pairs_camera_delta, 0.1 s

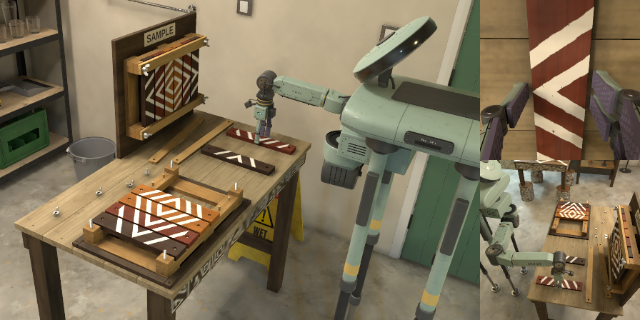R 88 -98 2169, -7 87 49, 46 -41 79, 64. Base. Camera 1006, 7 -87 -49

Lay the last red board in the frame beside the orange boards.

grip=-24 | base forward=+0 left=+0 turn_left=+0.0
